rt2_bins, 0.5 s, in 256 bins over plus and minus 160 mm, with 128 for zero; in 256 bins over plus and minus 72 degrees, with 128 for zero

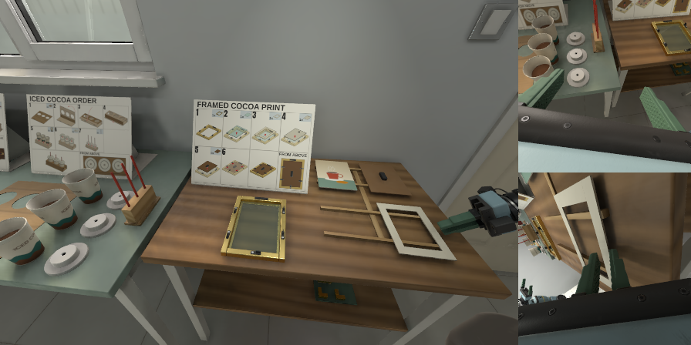R 384 -625 34, 36 67 -65, -32 -57 -76, 15. L 473 328 238, 67 -48 -56, -67 -72 -18, 110. Base. Camera 225 -30 472, 76 -28 -58, -35 -94 0

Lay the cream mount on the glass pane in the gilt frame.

0 131 129 124 128 128 129 219 128 128 128 128 128 128 0 128 128 128
